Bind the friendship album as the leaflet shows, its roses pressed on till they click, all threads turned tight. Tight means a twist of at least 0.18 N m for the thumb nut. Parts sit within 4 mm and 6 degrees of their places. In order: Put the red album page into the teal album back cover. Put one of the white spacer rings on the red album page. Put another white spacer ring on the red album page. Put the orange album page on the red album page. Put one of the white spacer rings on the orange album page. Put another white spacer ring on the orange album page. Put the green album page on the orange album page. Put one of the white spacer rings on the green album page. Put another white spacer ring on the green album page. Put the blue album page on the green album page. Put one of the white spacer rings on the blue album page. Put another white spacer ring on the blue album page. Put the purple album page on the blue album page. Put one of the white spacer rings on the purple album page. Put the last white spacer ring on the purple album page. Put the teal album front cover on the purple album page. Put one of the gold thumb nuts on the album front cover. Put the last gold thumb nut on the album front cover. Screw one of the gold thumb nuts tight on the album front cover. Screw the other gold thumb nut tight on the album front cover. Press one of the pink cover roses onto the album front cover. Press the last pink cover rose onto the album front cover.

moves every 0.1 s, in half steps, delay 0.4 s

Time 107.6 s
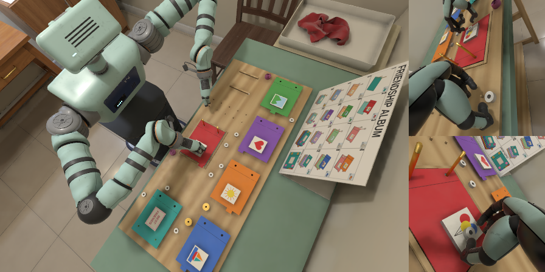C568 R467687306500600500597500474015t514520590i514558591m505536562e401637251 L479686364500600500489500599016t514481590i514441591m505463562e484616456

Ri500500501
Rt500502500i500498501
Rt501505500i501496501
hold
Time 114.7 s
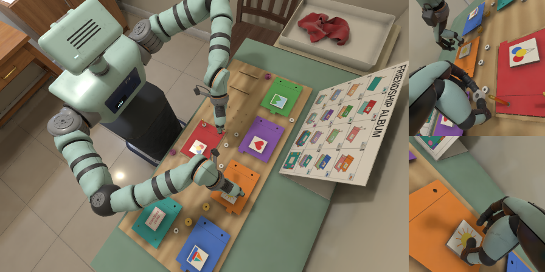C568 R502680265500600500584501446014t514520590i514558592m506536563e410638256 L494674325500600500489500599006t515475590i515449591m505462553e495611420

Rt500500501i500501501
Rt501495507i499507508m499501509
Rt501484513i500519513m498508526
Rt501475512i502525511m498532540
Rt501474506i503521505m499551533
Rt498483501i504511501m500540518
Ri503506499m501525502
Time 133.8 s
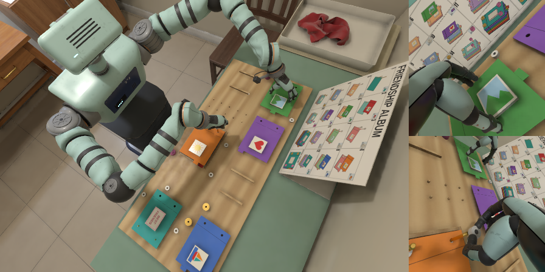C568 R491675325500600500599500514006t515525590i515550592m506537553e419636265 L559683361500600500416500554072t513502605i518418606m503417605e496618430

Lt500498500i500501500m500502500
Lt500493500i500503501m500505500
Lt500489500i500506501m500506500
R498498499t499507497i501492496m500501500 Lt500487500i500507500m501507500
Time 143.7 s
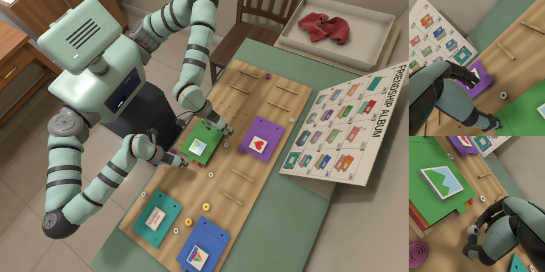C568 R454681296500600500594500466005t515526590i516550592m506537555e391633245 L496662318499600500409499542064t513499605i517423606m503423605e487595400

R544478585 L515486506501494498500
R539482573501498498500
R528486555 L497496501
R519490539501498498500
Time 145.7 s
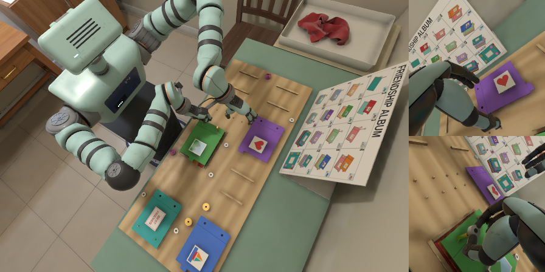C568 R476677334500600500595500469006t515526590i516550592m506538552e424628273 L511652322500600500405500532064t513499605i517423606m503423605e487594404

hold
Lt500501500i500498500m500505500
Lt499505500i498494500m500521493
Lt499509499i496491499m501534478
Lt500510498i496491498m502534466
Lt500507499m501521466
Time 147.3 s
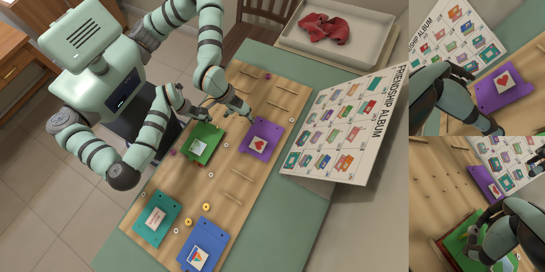C568 R476678334500600500595500469006t515526590i516550592m506538552e424629273 L511652322500600500405500532060t512510603i513411604m505464562e487594404

R500510500 L582530526500520500500t500487488i501511489
R497520501499500495500 L588532527500520500500t500489487i501510495
R495526501497500489500 L593532527498520499500t500490491i501510498
R495524501496500491500 L591530526498520499500t501489495i501506499e518544508
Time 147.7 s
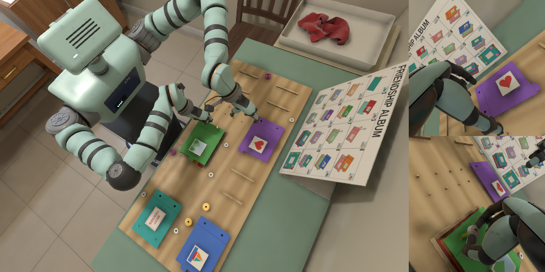C568 R476679334494600502595507469006t515525591i516550591m506538552e424629273 L518655324500600500408500540046t513504604i513426600m505464562e489597407

R495518501499500495500t500505498i500496498 L590532528499518497500t501489498i500505499
R496510500t500502499i500498499 L591532526499518497500t500499499i500504499
Rt500499500i500501500 L589530525498520499500i500502500
Rt500498500 L583530524498520499500t500500501
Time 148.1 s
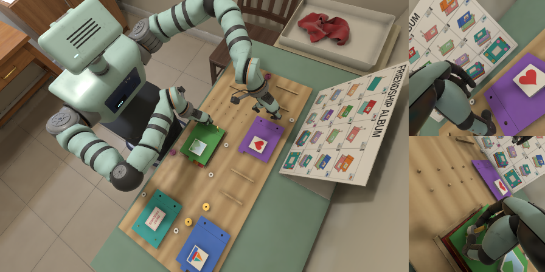C568 R476684334498600501595502469006t516525591i516550591m506538552e425633272 L539663329499600500416499554026t513489592i514438592m505464562e495608413

R497494501t500498500i500502500 L571530520499520497500t500498500
R497476501t500497500i500502499 L548530513499518497500
R496454495t500495501i500506500m500500502 L523528508499518497500i500501500
R496440479500502500500t499497500i499506500m500499505 L505514503t500497499i500503499m500500499
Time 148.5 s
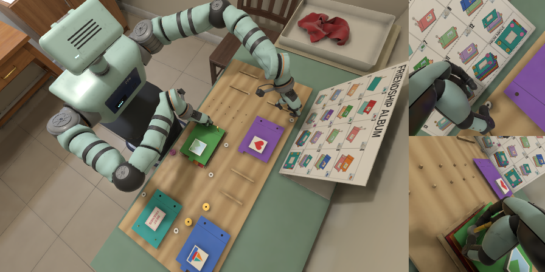C568 R476686334500600500595500469008t515524591i515551592m506538552e425635272 L559670335499600500425499566020t513485590i514442591m505464562e498619411

R495440460500504500500t499499499i499504500m500498506 Lt501498500i500499500m500499500
R495464433500506500500t499501499m500499506 L494496499i500501500
R495490407500506500500m500500505e448520438 L496496500500500500500i500498500
R496502399500506500500e442530437 Lt500499500i500499500
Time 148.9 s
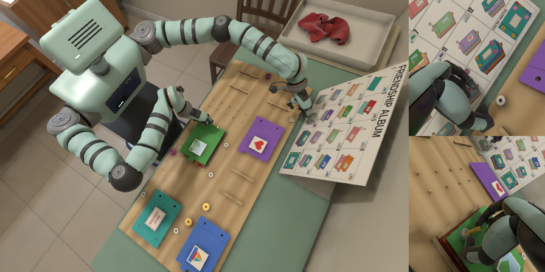C568 R476680333500600500595500469014t515520592i515555591m506538553e424631272 L569677338500600500434500576017t513483590i514442591m505464562e499629405

R497504397498506499500e439526445
R496504399m500500501
R493502399500506500500
R493502399500506500500
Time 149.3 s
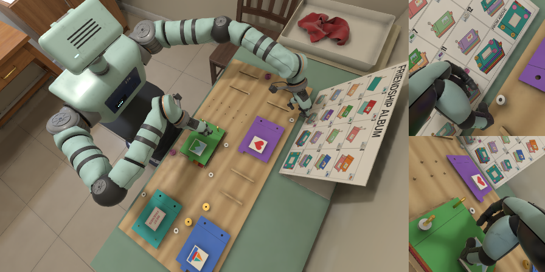C568 R475674317500600501594500465014t514520591i514558591m506536560e416629262 L569677338500600500435500576016t514481590i514442591m505463562e499630405

R496502399498506499500
R496502399498506499500
R495502400500506500500
R495502400500506500500
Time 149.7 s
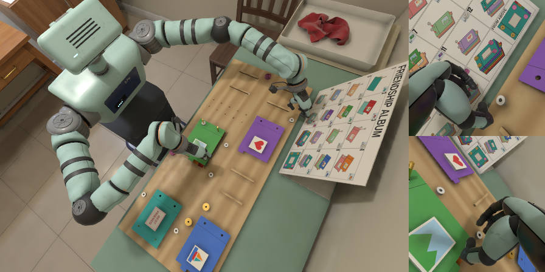C568 R474675294500600501592500461014t514521591i514558591m506536562e401633250 L569677338500600500435500576015t514480590i514441591m505463562e499630405

R496502401498506499500
R496502401498506499500
R495502400500506500500
R495502400500506500500
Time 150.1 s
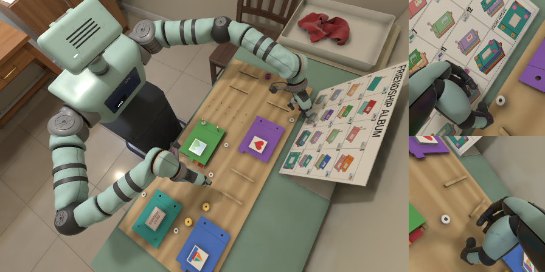C568 R473677268500600501590500457014t514521591i514558591m506536562e385635243 L569677338500600500435500576015t514480590i514441591m505463562e499630405

R495502400498506499500
R495502400498506499500
R496502401498506499500
R497502408498504499500
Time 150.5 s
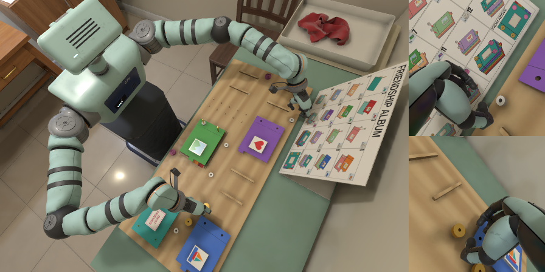C568 R472678248500600501589501454014t514521591i514558591m506536562e379636241 L569677338500600500435500576015t514480590i514441591m505463562e499630405

R497502420498504499500
R497500441498506499500
R498498460498506499500
R499496481
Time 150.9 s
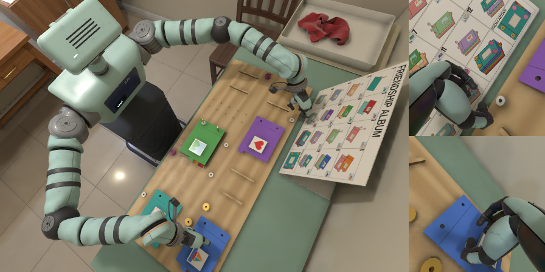C568 R472679226500600501587500450014t514521591i514558591m506536562e376638241 L569677338500600500435500576015t514480590i514441591m505463562e499630405

hold
R498496503
hold
hold
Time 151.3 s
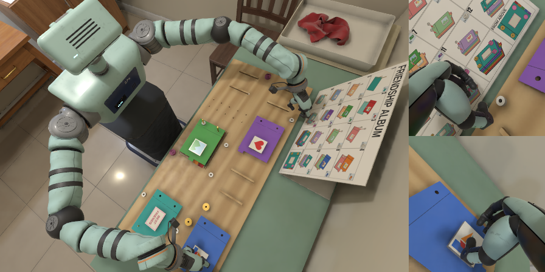C568 R471680213500600501585500447014t514521591i514558591m506536562e378639241 L569677338500600500435500576015t514480590i514441591m505463562e499630405

hold
L495498501
R500496504
L494496503
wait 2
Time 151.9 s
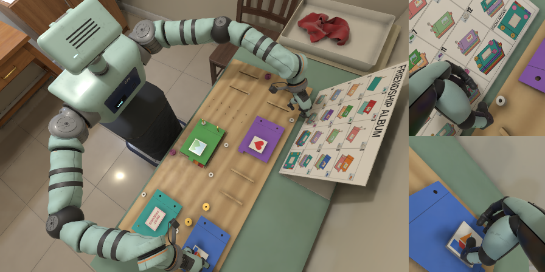C568 R471680213500600500585500447014t514521591i514558591m506536562e378639241 L569677338500600500435500576015t514480590i514441591m505463562e499630405

hold
L496510500
L497526498
L498540496
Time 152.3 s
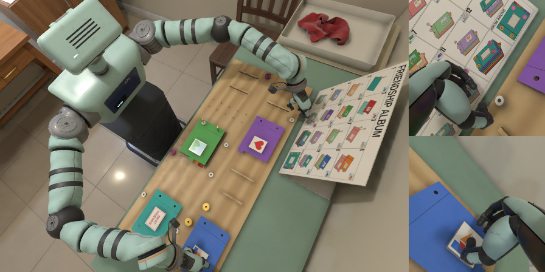C568 R471680213500600500585500447014t514521591i514558591m506536562e378639241 L569677338500600500435500576015t514480590i514441591m505463562e499630405

L495546497
L494538499
L496526500
L495522501
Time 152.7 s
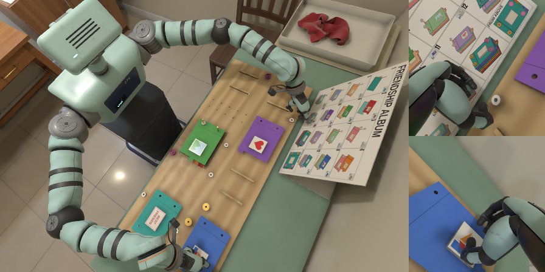C568 R471680213500600500585500447014t514521591i514558591m506536562e378639241 L569682337500600500435500576015t514480590i514441591m505463562e499632405

L496520502
L496510502
hold
hold
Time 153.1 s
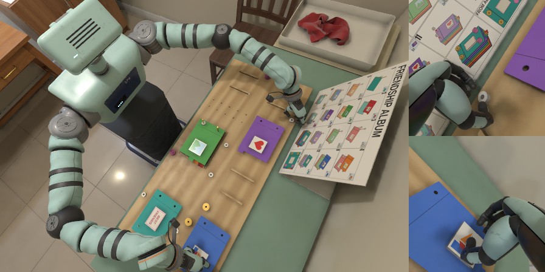C568 R471680213500600500585500447014t514521591i514558591m506536562e378639241 L569690336500600500435500576015t514480590i514441591m505463562e499636403

Lt500498500i500502500
Lt500495500i500504500
hold
Li500504500
Li500504500
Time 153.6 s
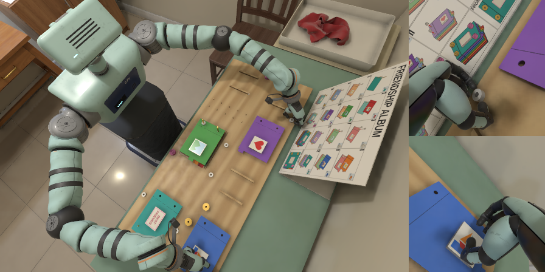C568 R471680213500600500585500447014t514521591i514558591m506536562e378639241 L568693336500600500435500576015t514480590i514441591m505463562e499638403

Li500504500
Lt500499500i500504500
Lt500498500i500505500
Lt500501500i500501500
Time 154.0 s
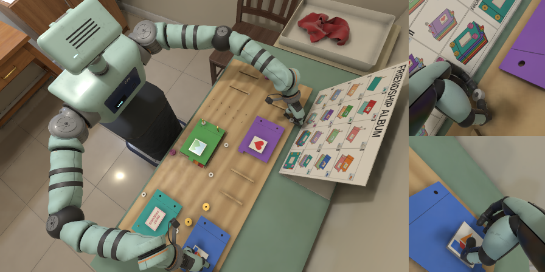C568 R471680213500600500585500447014t514521591i514558591m506536562e378639241 L568693336500600500435500576009t514475590i514444591m505463562e499638403

L496498502t500499499i500502499m500500499
Lt501496497i501504497m500500497
hold
L495494501t501494498i501505498m500500497
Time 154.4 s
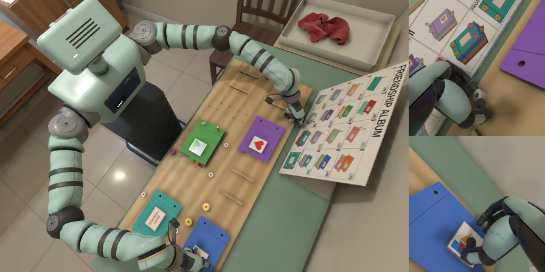C568 R471680213500600500585500447014t514521591i514558591m506536562e378639241 L568693336500600500435500576007t514474591i515447592m505463562e499638403

L482478499m500500497
L464462498t500495499
L436460496500502500500i501506498m500500497e501452539
L408466491
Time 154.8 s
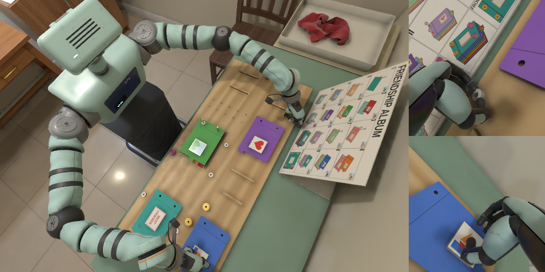C568 R471680213500600500585500447014t514521591i514558591m506536562e378639241 L568693336500600500435500576006t515474589i515448590m505463560e499638403

L396472489
L394474488501502503500t500495498m500500498
L392476487501504503500
L391476489
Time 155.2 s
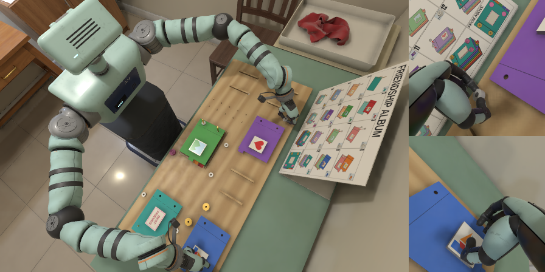C568 R471680213500600500585500447014t514521591i514558591m506536562e378639241 L555686335501600500435501576005t515473590i515448591m505463556e499627413

L393476490m500499498
L394476488499502502500
L392474487e493472492
L392474487501504503500e494470483
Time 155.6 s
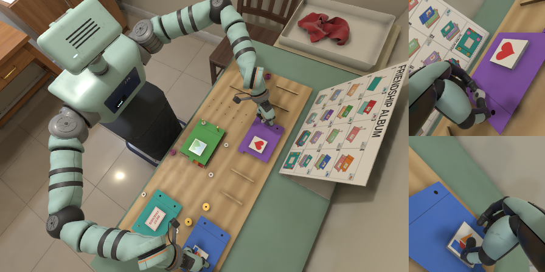C568 R471680213500600500585500447014t514521591i514558591m506536562e378639241 L535682332501600500436501577005t515473590i515448591m505463554e498620419

L401478488e492474477
L412482489502502501500
L431488493
L454490497
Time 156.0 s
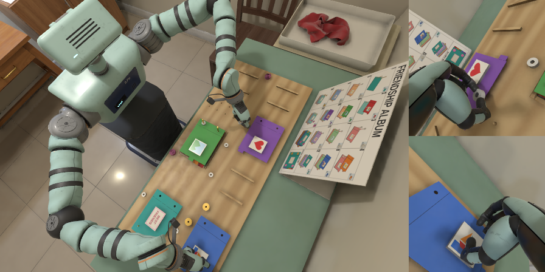C568 R471680213500600500585500447014t514521591i514558591m506536562e378639241 L512677329501600499437501578006t515473590i515448591m505462553e496614421

L475494500499502502500
hold
hold
hold
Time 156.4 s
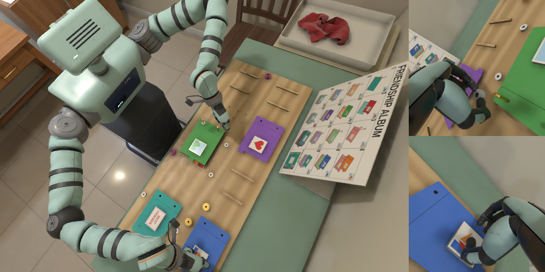C568 R471680213500600500585500447014t514521591i514558591m506536562e378639241 L495674327501600500438500578006t515473590i515448591m505462553e495608417

hold
L499498502
L502498501
hold
hold
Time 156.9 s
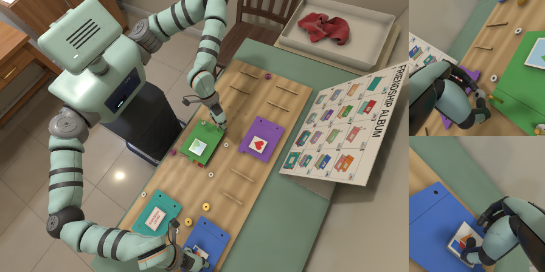C568 R471680213500600500585500447014t514521591i514558591m506536562e378639241 L493674327500600500439500579006t515473590i515448591m505462553e494608416

hold
Rt500500501i500501502m500500501
Rt500495507i499508509m499501510
Rt500484513i500519514m498512530
Rt501475512i502525511m498531540
Rt499474506i504521504m499549532
Rm500538516
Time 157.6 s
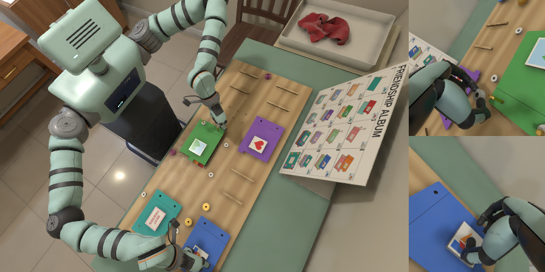C568 R471680213500600500585500447014t514521591i514559592m506536562e378639241 L493674327500600500439500579006t515473590i515448591m505462553e495608416

Ri502506499m500524502
Rt499497499m500512499
hold
hold
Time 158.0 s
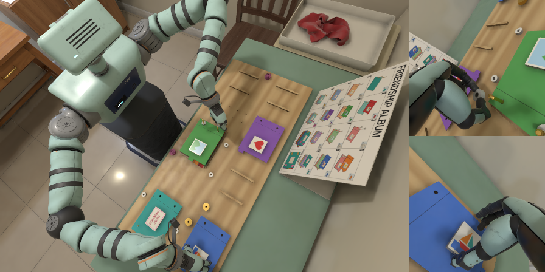C568 R471680213500600500585500447071t514495604i516585605m503571605e378639241 L493674327500600500439500579006t515473590i515448591m505462553e495608416

hold
hold
hold
hold
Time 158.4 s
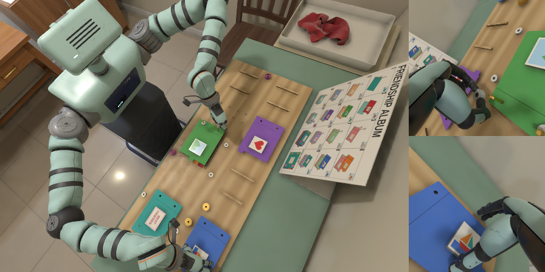C568 R471680213500600500585500447081t513490603i517590604m503589605e378639241 L493674327500600500439500579006t515473590i515448591m505462553e495608416

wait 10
R498508499t500510501i500492501m500494500 L491502500
R499522497 L486508497
R499526497t500509501i500493501m500494501 L490510497
R500522500i500495500m500494500 L496510500
R499514502t500503500i500499500m500499500 L499510502
R498508503t500507501i500496501m500498500 L499508502
Rt499500500i501499500m500497500 L498504503
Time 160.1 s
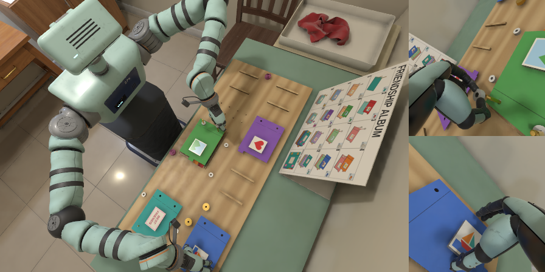C568 R471682213500600500585500447075t513496604i517583605m503585605e378641241 L492675326500600500439500579006t515473590i515448591m505462553e495608415

hold
R499500502
Rm500497501
Rt500502500i500497500m500496501 L500496500502500501500t501494498i501508496
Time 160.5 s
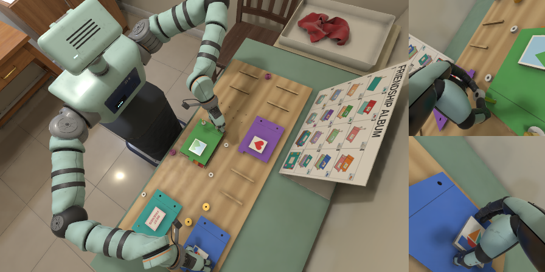C568 R472687212500600500585500447066t513502604i517580605m503581605e378643241 L491678326500600500439500579006t515473590i515448591m505462553e495610414

Rt500505500i500495500m500494500 L501500498507500504500t501492497i502510495
Ri500495500m500495500 L501504498509500508500
Rt500505500i500495500m500495500 L501506498508500507500t501491496
Rt500505500i500495500m500495500 L500510500502500501500
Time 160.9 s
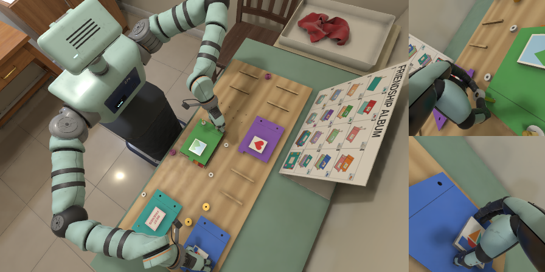C568 R472687212501600500585499447066t512501604i518578605m503579605e379643241 L491678326500600500439500579006t515473590i515448591m505462553e495610414

Rt500505500i500495500m500495500 L498520503496500495500t501490496
Rt500501500i499500500m500495500 L497528505492500493500
Rm500495500 L497526505492500493500
Rm500495500 L496518502t501493497i501508496
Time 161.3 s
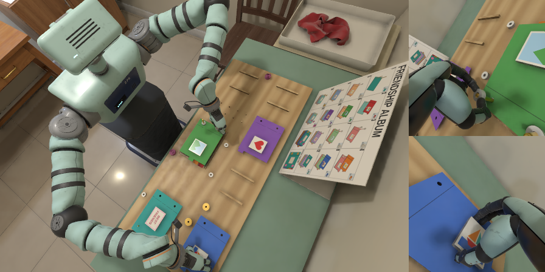C568 R472687212501600500585499447057t512505604i518572605m503576605e379643241 L492679326496600505439493579006t515474590i516449591m505462553e495610412

Rm500495500 L497510501498500499500t500498499i500503499
Rt500502500i500499500m500500501 L499504502t500501500i500499500
Rt501509500i500495500m500498500 Lt500502500
R497498505t501516499i500490499m500496499 L499496502t500502500i500498500
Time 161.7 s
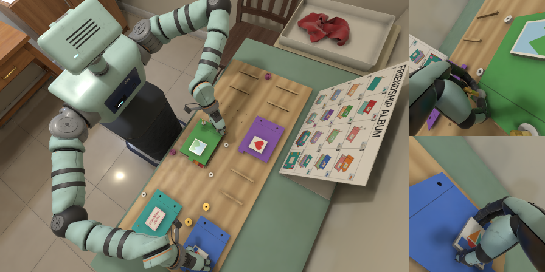C568 R472687212501600500585499447054t512505604i517572605m503572605e379643241 L492685326500600501439499579006t515474590i516449592m505462553e497614412

R498484512t501520498i500488499m500494499 L499490502t500503501i500497500
R498468524t501518498m500493499 L499480502500502500500t500502500
R494466554t501519498i500487499m500492499e497478498 L498470503498516499500t499504500i499495500m500501503
R492474583 L498464503498528499500m500500505
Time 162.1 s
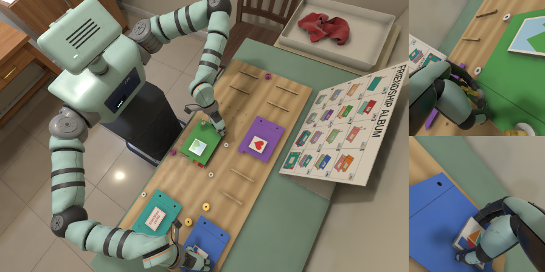C568 R472687213501600500585499447053t512506604i517571605m503572605e379643241 L491686326500600500439500579008t515475591i516448591m505462553e497615412

R491480596 L499462502500534500500i498497500m500500505
R493482597 L503462499500536500500m500500505
R493482597 L509466496500534500500i499499500m500500504
R492482599 L514472492500534500500m500501504
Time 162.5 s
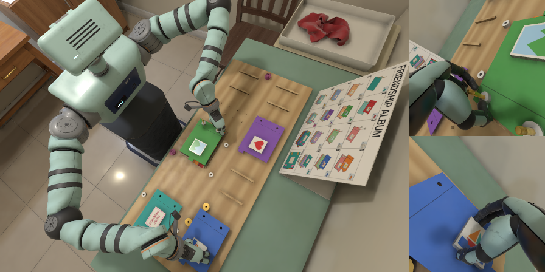C568 R471682221501600500585499447051t513507604i518570605m503571605e377640241 L491682326500600500445500584013t515479591i516444592m505463554e497613414

R492482599 L520484489500536500500e503506495
R492482599 L527496485499536502500
R492482599 L530504483500534500500m500500501
R492484599 L530506483500534500500
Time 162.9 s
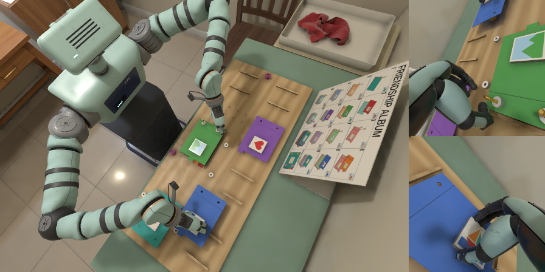C568 R470678242501600499585499447051t513507604i518570605m503570605e375636241 L493675325501600500469500595016t514480591i514442592m505463560e496611419

R493484597 L528504484498536499500
R493482597 L521504487498536499500
R492480599 L517504491500534500500
R492482599 L510502494501532498500
